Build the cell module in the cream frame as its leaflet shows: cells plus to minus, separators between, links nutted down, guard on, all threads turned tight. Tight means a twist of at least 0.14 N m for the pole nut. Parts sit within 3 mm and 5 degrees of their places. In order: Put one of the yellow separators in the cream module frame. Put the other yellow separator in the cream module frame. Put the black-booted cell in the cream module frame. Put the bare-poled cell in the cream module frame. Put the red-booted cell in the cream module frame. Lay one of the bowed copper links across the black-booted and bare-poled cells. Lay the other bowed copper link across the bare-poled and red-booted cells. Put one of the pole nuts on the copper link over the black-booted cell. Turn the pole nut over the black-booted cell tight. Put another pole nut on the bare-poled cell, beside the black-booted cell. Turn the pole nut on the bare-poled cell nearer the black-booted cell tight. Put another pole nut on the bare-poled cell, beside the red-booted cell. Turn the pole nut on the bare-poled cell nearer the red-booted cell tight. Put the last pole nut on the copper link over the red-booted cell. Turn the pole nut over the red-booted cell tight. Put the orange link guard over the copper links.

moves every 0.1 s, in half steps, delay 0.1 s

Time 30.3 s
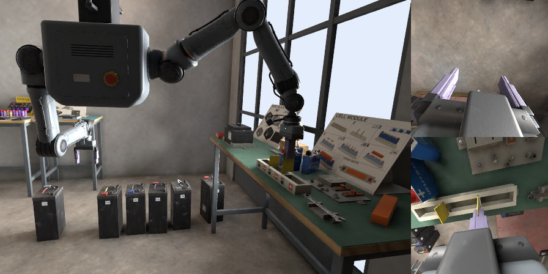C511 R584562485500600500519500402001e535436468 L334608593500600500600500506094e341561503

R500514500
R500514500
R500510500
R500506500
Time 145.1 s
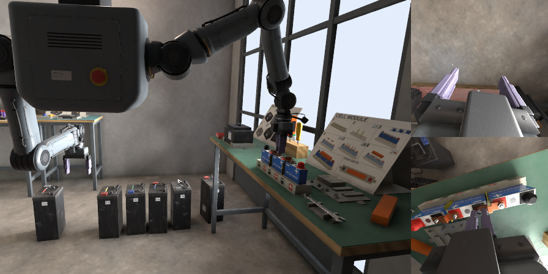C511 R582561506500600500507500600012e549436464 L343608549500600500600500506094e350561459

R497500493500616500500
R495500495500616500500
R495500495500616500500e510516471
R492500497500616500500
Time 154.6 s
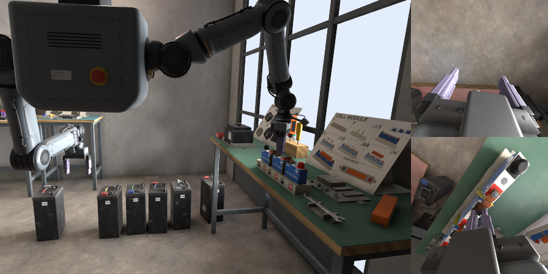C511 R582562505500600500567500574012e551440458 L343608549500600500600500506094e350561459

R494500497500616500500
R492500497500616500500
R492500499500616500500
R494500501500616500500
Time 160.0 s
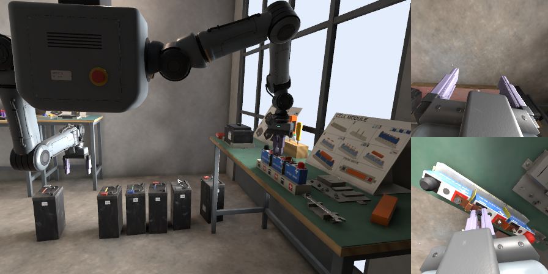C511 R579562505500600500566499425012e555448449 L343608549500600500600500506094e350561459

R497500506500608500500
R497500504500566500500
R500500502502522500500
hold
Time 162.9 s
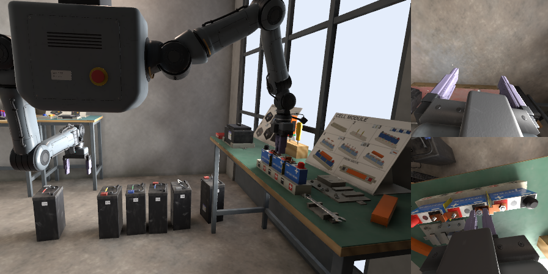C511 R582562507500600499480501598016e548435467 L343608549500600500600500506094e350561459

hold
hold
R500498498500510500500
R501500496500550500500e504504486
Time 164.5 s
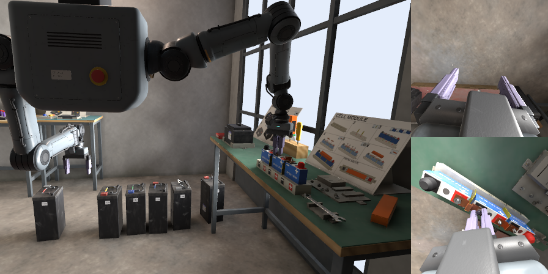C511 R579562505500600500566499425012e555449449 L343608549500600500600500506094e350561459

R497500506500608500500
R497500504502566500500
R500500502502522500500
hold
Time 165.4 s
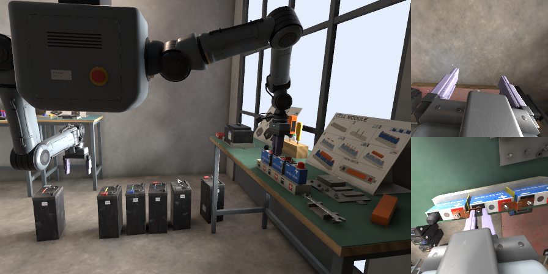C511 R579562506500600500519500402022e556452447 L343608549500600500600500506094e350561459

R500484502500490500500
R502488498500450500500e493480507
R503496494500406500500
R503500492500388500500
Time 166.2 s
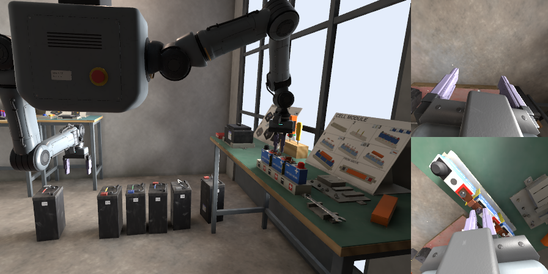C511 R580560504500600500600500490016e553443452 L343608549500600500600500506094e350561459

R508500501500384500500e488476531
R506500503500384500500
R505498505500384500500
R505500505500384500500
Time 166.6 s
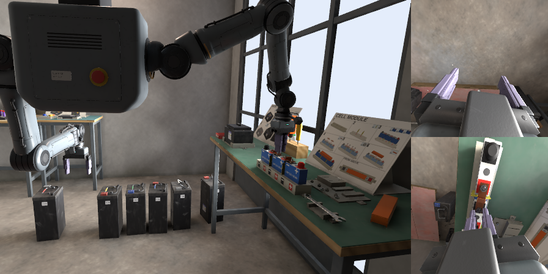C511 R582560505500600500570500572016e550438458 L343608549500600500600500506094e350562459

R505500507500384500500
R503500507500384500500e484478540
R501500506500392500500
R499508504500434500500
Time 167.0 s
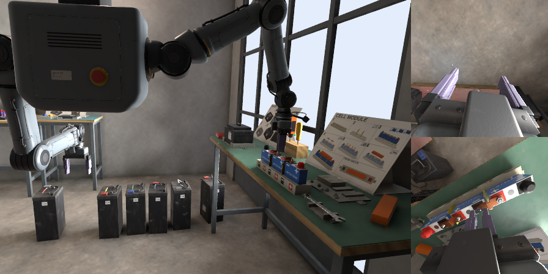C511 R582560506500600499490501599016e547434467 L343608549500600500600500506094e350561459

R500514500502478500500
R500512498
R500504500500500500484
hold
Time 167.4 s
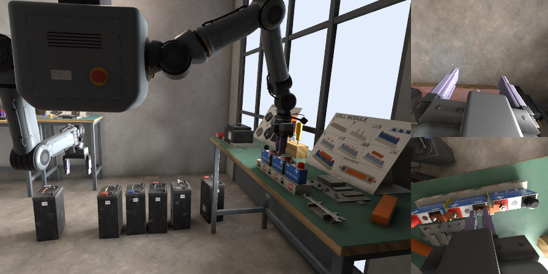C511 R582562506500600500480500598016e548435468 L343608549500600500600500506094e350561459

hold
hold
hold
hold
R500500498500510500500
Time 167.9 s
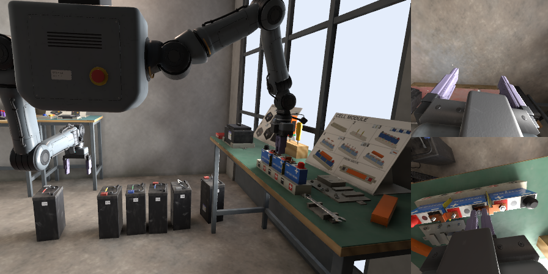C511 R582562507500600500480500598012e548435468 L343608549500600500600500506094e350561459

R501500496500550500500
R501500494500594500500
R499500494500612500500
R497500493498616500500e512518469
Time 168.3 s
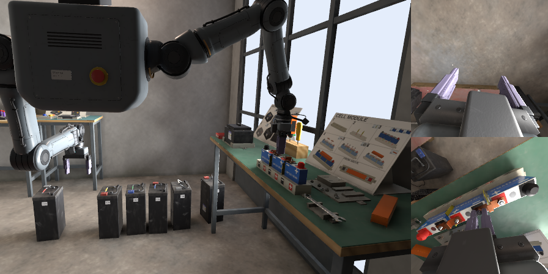C511 R582562506500600500529500596012e550438461 L343608549500600500600500506094e350561459

R495500493498616500500
R495500495500616500500
R494500497500616500500
R492500499500616500500
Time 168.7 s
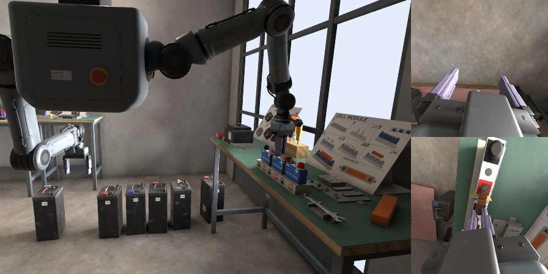C511 R581562505500600500593500537012e553443454 L343608549500600500600500506094e350561459

R492500501500616500500e507516481
R494500501500616500500
R493500503500616500500
R493500505500616500500
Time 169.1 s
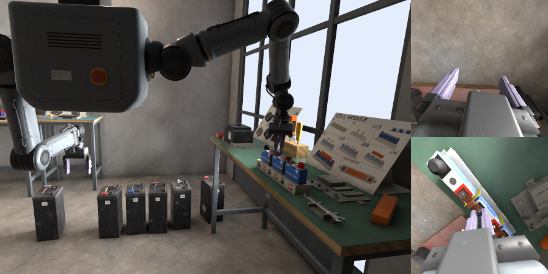C511 R580562505501600500587499451012e555447450 L343608549500600500600500506094e350561459

R495500505502616500500
R497500506502608500500
R499500504500566500500
R500500502500522500500
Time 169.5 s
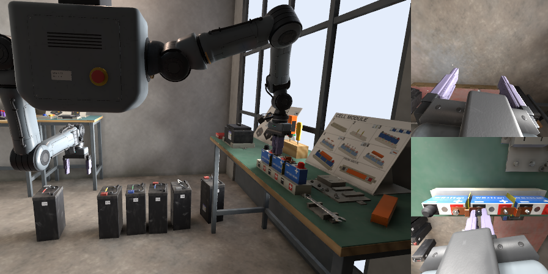C511 R579562506500600500524500403012e556451448 L343608549500600500600500506094e350561459

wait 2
R500500500500500500510
R500500500500500500504
R500498500
R500490500
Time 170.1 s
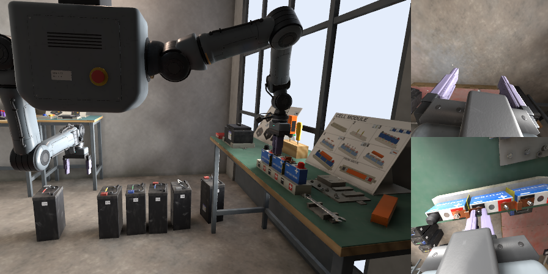C511 R579562506500600500519500402012e556451448 L343608549500600500600500506094e350561459

R500482500500490500500
R502488498500450500500
R503498494500406500500
R503500492500388500500
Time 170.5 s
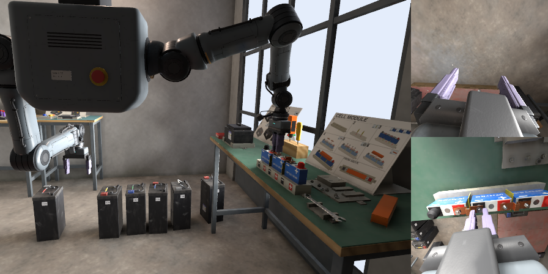C511 R579560505500600500545500411016e555448448 L343608549500600500600500506094e350561459

R505500495500384500500e489472519
R507500497500384500500
R506500499500384500500
R508498501500384500500
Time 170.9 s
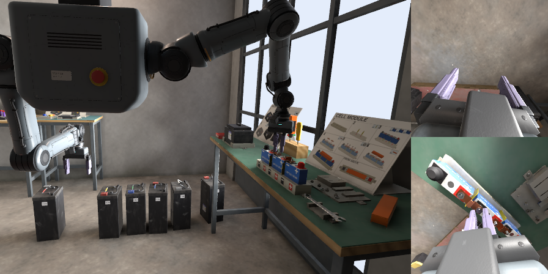C511 R580560504500600500598500479016e553443452 L343608549500600500600500506094e350562459

R508500501500384500500
R508500501500384500500
R506500503500384500500e487476534
R505500505500384500500
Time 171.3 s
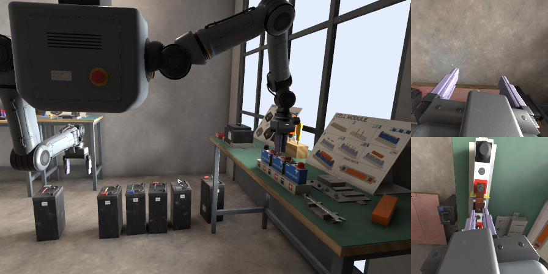C511 R582560505500600500577500563016e550438458 L343608549500600500600500506094e350561459

R503498507500384500500
R501500508500384500500
R501502506500392500500
R501508504500434500500
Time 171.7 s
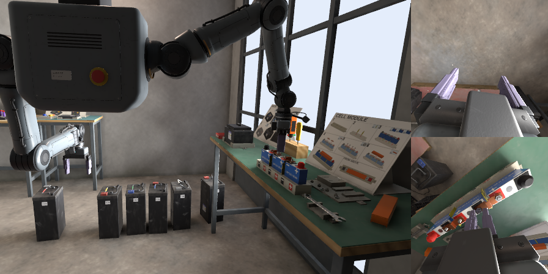C511 R582560506500600500499500600016e547434466 L343608549500600500600500506094e350561459

R502514500500478500500
R500512498
R500504500500500500484
hold
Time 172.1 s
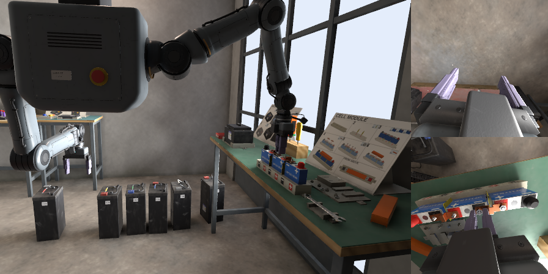C511 R582562506500600499480500598016e548435467 L343608549500600500600500506094e350561459

hold
hold
hold
hold
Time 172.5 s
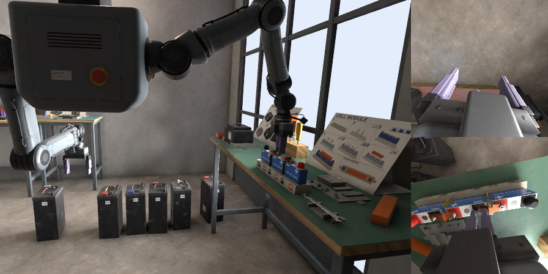C511 R582562507500600500480500598012e548435467 L343608549500600500600500506094e350561459

R500500498500508500500
R499500496500550500500e504504486
R499500494500594500500
R497500493500612500500
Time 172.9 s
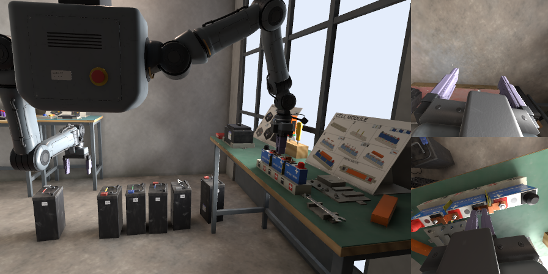C511 R582562506500600500507500600012e549437464 L343608549500600500600500506094e350562459

R497502493500616500500
R495502495500616500500
R493502495500616500500e512520473
R492502497500616500500e509516477
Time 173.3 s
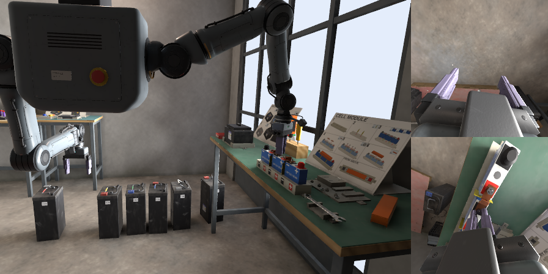C511 R582562505500600500582500557012e552441456 L343608549500600500600500506094e350561459

R492502499500616500500
R492502501500616500500
R493502503500616500500
R493502505500616500500
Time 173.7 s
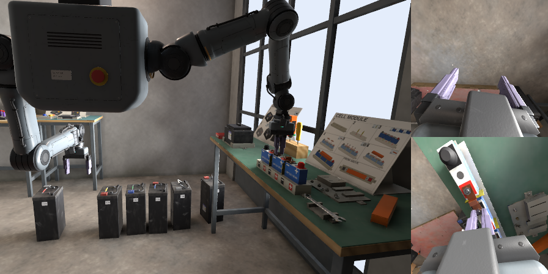C511 R580562504500600500596500471012e554446451 L343608549500600500600500506094e350561459

R495502505500616500500
R497502508500616500500
R497502508500608500500
R499502506502568498500
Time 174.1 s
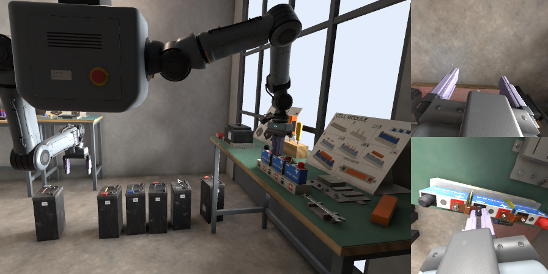C511 R579562505500600499539499408012e556451448 L343608549500600500600500506094e350561459

hold
R500502500500502500500
hold
R500502500500500500500
hold
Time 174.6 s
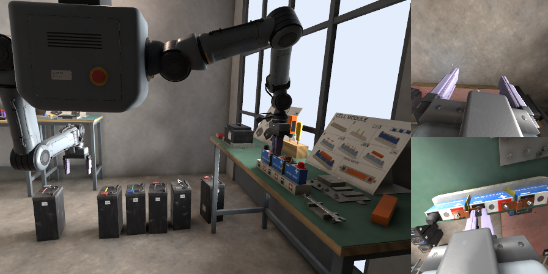C511 R579562506500600500519500402012e556452448 L343608549500600500600500506094e350561459

R502502500500500500510
R502502500500500500504
R500500500
R500492500
R502482500500490500500
R502486498500452500500
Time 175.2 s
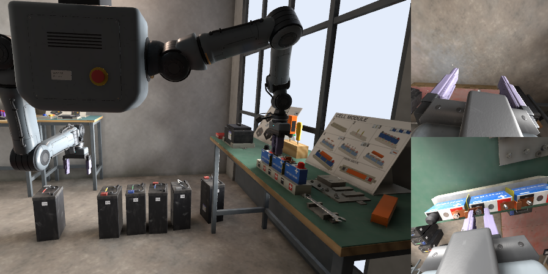C511 R579561506500600500520500402016e556451447 L343608549500600500600500506094e350561459

R503496494500412500500
R503500494500394500500e490472513
R505500497500392502500
R507500497500392502500
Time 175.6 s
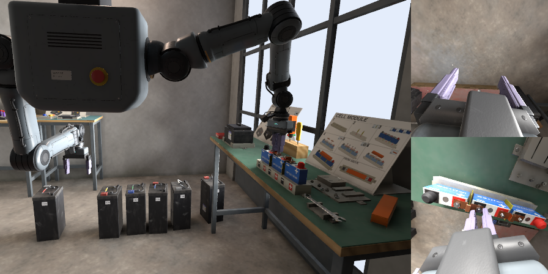C511 R579560505500600500576500435016e554446450 L343608549500600500600500506094e350561459

R507500497500392500500
R506500499500392500500
R506500501500392500500
R508500501502392500500e488476527
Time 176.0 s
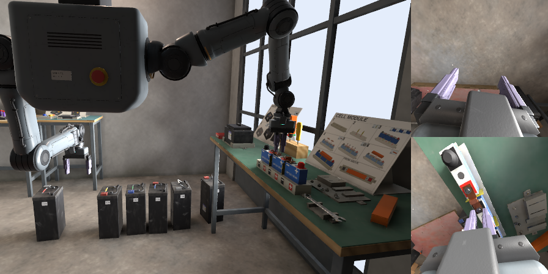C511 R581560504500600499599500513016e552441454 L343608549500600500600500506094e350561459

R506500501502400500500
R504508501500438500500
R502516500
R500512500500498500500
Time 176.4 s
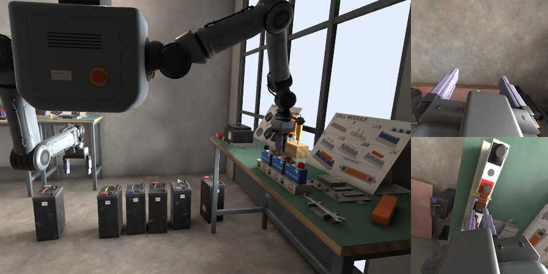C511 R582561505500600500575500566016e551440458 L343608549500600500600500506094e350561459

R500504500500500500484
hold
hold
hold
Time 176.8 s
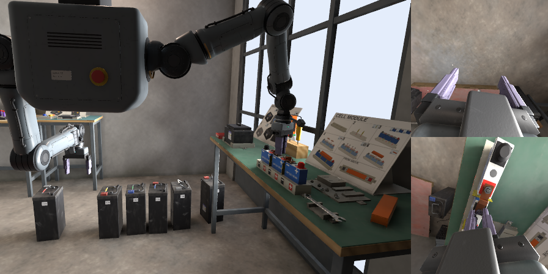C511 R582562505500600500575500566016e551440458 L343608549500600500600500506094e350561459

hold
hold
R500500500500506500500
R498500500500540500500
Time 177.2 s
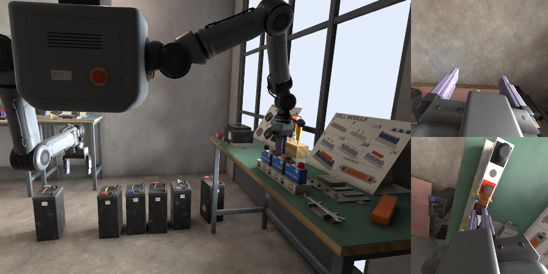C511 R582562505500600500576500565012e552440458 L343608549500600500600500506094e350561459

R496500497500578498500
R494500499500592498500
R494502499500594500500
R494502501500596500500
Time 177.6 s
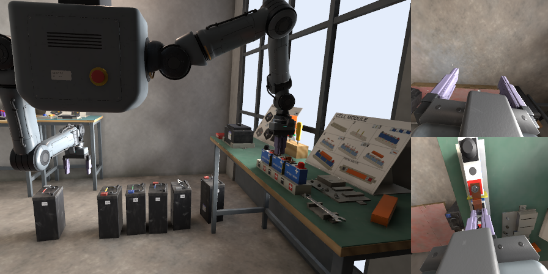C511 R581562504500600500600500506012e553444453 L343608549500600500600500506094e350561459

R494502501500592500500
R498502502500558500500
hold
hold
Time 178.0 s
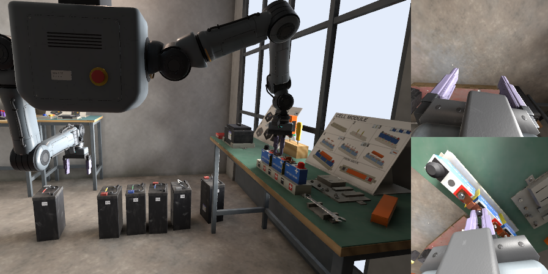C511 R580562505500600500593500464013e554446451 L343608549500600500600500506094e350561459

R500502500500502500500
hold
R500502500500502500510
R500502500500502500503
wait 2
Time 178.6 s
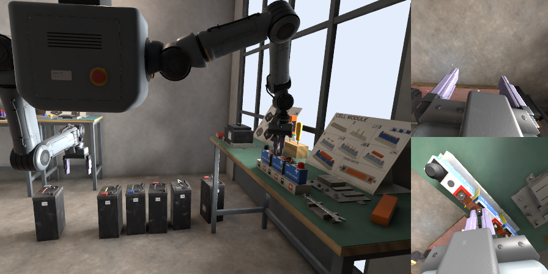C511 R580563505500600500593500463023e554446451 L343608549500600500600500506094e350561459

hold
hold
hold
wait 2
R500490500
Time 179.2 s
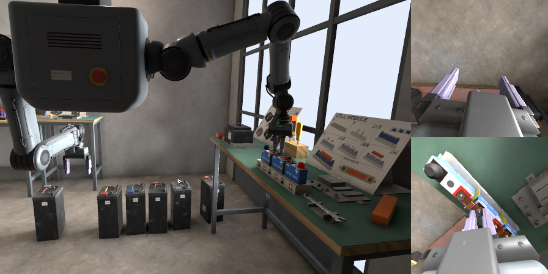C511 R580563505500600500593500463016e554446451 L343608549500600500600500506094e350561459

R503480496500496500500
R512462486500486500500
R522454471500474500506
R539474451500454500500e481460491
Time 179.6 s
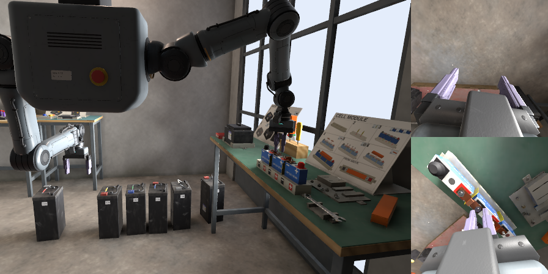C511 R582556502500600500595500470016e552440448 L343608549500600500600500506094e350561459

R554504433500440502500e486474498
R559518426500434502500
R559518428500432500500
R559518428500432500500
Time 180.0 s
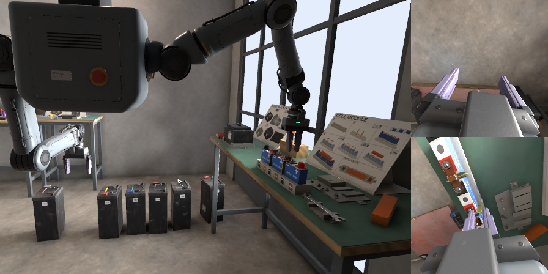C511 R593557488500600499599500515022e550437449 L343608549500600500600500506094e350562459

R559522428500434500500
R556532431502436498500
R552544437502442498500
R535562456500460500500
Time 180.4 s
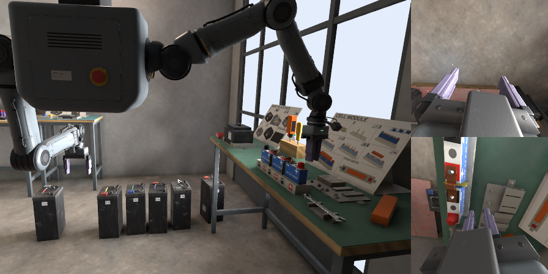C511 R606563472500600500579500561022e552442451 L343608549500600500600500506094e350561459

R520576477498478500500
R507566491500490498500
R501544496
R500522500
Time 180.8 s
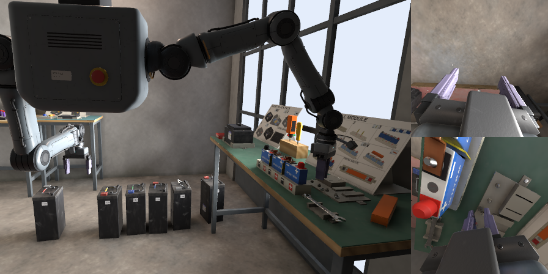C511 R610577467500600500568500573022e556452453 L343608549500600500600500506094e350561459

hold
hold
hold
R502512500500502500495
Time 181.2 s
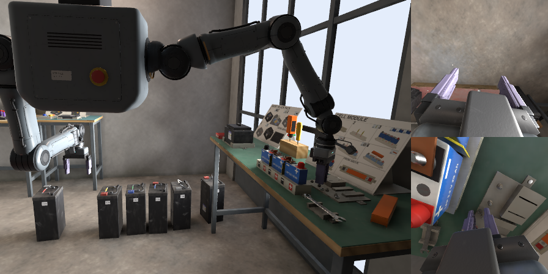C511 R610579467500600500569500573022e557453453 L343608549500600500600500506094e350561459

R502524500500504500500
R500524500
R500518500
R500514500
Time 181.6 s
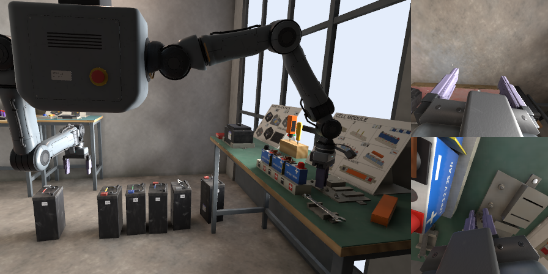C511 R610584467500600500570500572017e558457453 L343608549500600500600500506094e350561459

R500514500
hold
hold
hold
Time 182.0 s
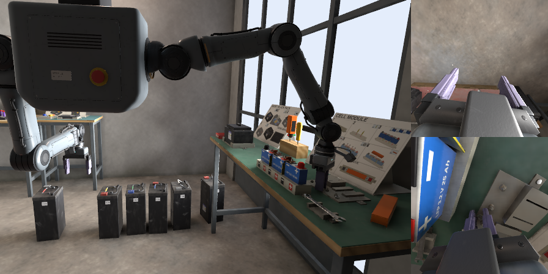C511 R610586467500600500570500572017e558458453 L343608549500600500600500506094e350561459

R500500500500500500483
hold
hold
hold
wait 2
